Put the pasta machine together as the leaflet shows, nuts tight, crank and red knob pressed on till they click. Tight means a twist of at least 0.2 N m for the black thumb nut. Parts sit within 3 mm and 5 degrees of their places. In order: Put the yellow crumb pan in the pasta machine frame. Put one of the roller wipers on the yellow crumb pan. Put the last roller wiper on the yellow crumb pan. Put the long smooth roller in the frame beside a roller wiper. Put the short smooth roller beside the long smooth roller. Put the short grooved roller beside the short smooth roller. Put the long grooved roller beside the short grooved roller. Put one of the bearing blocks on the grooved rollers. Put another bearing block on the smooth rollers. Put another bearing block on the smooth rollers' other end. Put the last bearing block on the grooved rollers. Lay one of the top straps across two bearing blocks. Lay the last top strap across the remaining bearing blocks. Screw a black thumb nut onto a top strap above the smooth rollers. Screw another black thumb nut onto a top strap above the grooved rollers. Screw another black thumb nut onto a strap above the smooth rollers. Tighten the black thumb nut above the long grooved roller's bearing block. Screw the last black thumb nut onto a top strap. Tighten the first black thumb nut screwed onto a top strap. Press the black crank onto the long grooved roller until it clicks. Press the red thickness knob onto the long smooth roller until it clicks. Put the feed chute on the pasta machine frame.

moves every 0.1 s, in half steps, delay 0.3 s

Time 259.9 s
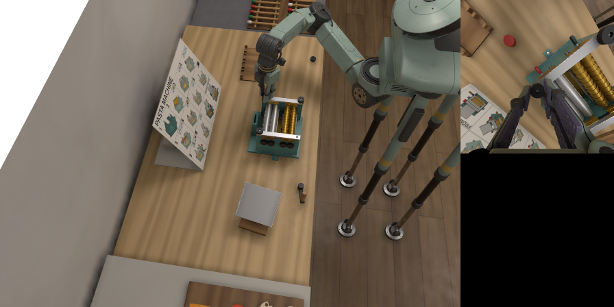C558 R537810514500600500563500423023e588778582

R502500501500616500500
R502500501500620500500e533442492
R503500499501622498500e521460492
R503500499500620500500e508484495
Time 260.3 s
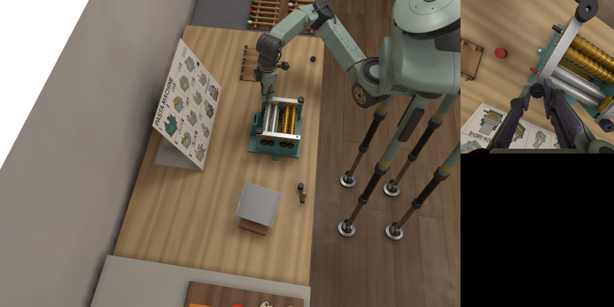C558 R537810514500600500511500401023e592771582

R503500499500620500500e501494498
R501500498500618500500e497502501
R501500498500620500500e496504500
R501500498500624500500e501498498
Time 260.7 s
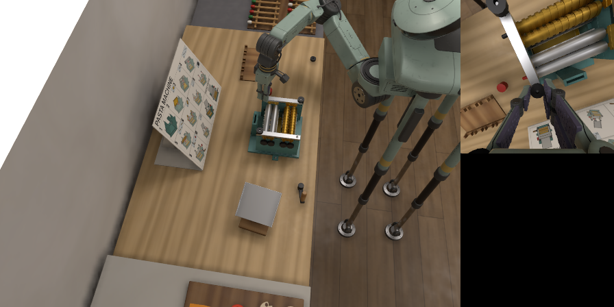C558 R537810514500600500429500429023e595765581

R501500498500624500500e500502500
R501500498500624500500e503496499
R499500497500622500500e504490498
R500500500499622502500e500500500
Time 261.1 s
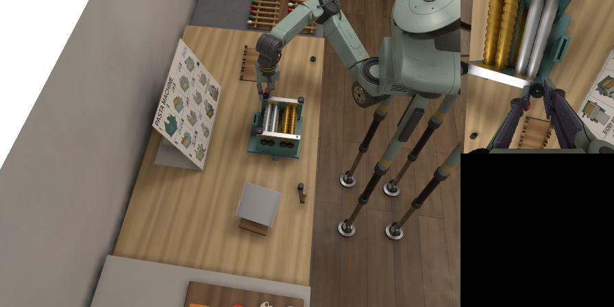C558 R537810514500600501401500510024e594766581

R502500501500624500500e499504502
R503500499500620500500e503496499
R503500499500622500500e500500500
R501500498500626500500e497504501
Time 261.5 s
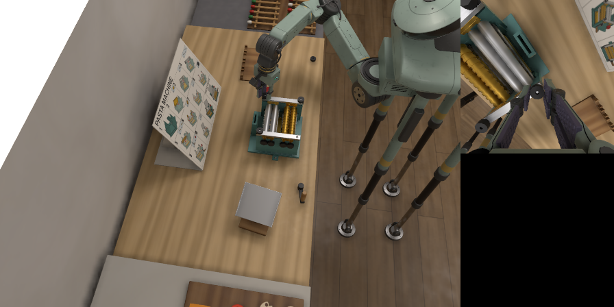C558 R537810513500600500445500584024e594766581

R498500499498626499500e500498500
R500500500498624499500e500500500
R501500498500624500500e497504501
R500500500500624500500e500500500
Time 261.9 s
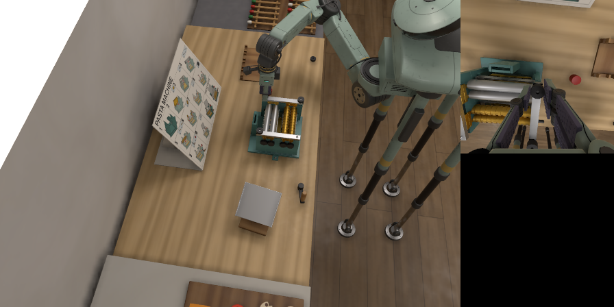C558 R537810514500600500531500595025e595766581

R500502500500622500500e501496498
R501500498500620500500e507488497
R500500500500624500500e508486495
R500500500500614500500
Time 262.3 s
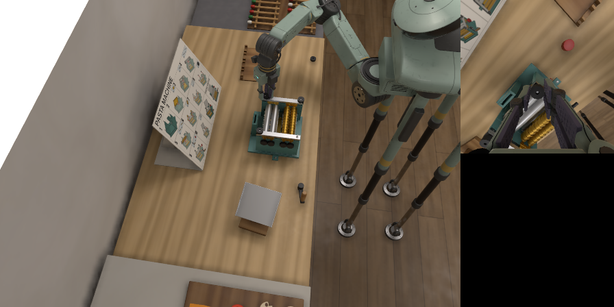C558 R537810514500600500593500536024e594766581

R501500498500572500500
R499500497500528500500
hold
R500500500
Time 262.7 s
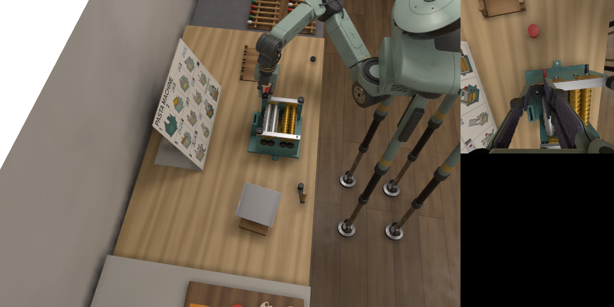C558 R537810514500600500593500463024e597761580

R500500500500500500513
hold
hold
hold
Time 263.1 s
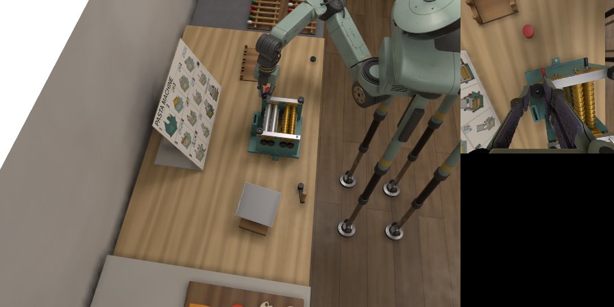C558 R537810513500600500592500460024e597760579

R500498500500492500500e495510504
R500490500500452500500e484526507
R500482500500408500500e473542510
R500478500500386500500
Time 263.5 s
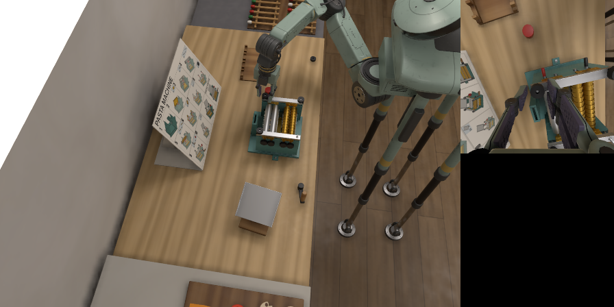C558 R537810513500600500593500462036e597761580

R501478498500382500500
R507482500500382500500e479528499
R515486498501386498500e493512500
R526492495500384500500e510496503
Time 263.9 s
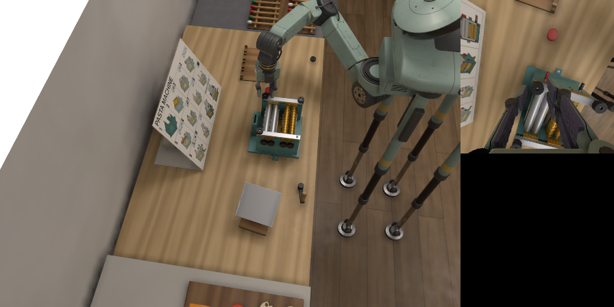C558 R537806513500600500593500537036e591770581

R535498493500384500500e511502509
R539500493500384500500e512508512
R539500493500384500500e515500509
R541500494501384498500e521490508
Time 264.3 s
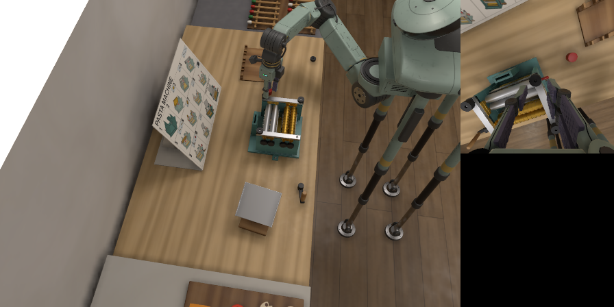C558 R542804512500600500532500595036e592772582

R541498494501384498500e515496507
R539500493500382500500e514502508
R539500493498384499500e514502508
R541500494501384498500e514500508
